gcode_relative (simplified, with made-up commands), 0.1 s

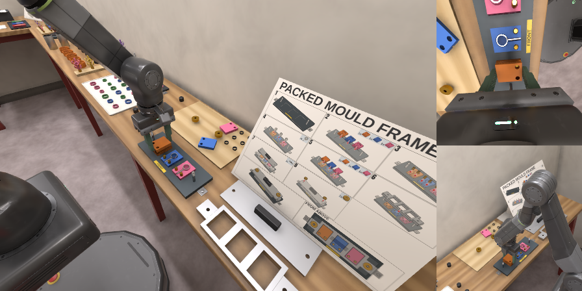R 442 -45 43, 0 0 -100, -99 14 0, 55. Camera 193 -479 482, 57 44 -69, 63 -78 2

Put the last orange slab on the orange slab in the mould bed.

G91 G1 X0.8 Y0.3 Z0.9 A0.1 B0.1 C0.0 S60.7
